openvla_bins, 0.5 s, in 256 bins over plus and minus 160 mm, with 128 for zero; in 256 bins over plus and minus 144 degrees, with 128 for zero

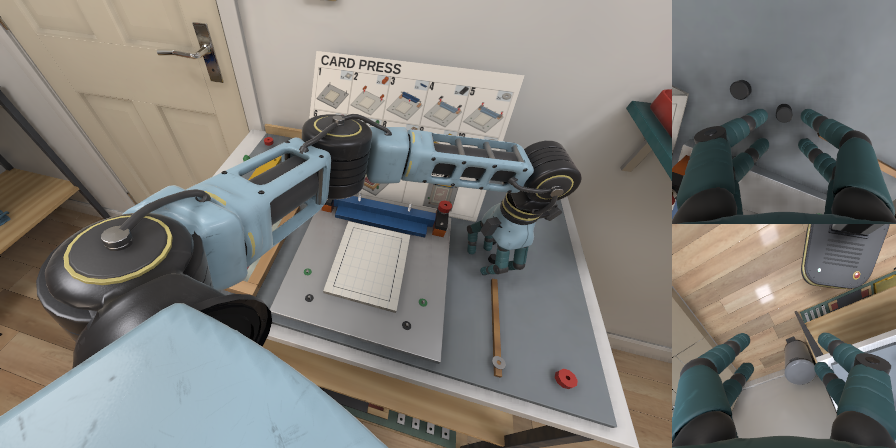R 429 337 215, 0 64 77, -77 -49 41, 70, tips 19 -43 131, 19 43 131, -19 43 131, -19 -43 131. L 303 67 602, 1 64 77, 23 74 -63, 34, tips 19 25 131, 19 -25 131, -19 -25 131, -19 25 131. Base. Head 47 50. Camera 535, 0 -64 -77

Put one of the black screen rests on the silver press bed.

128 128 128 128 128 128 160 128 128 128 128 128 128 128 128 128 128 128 128 128 128 128 128 128 128 58 128 123 128 128 132 128 128 132 128 128 124 128 128 128 128 128 128
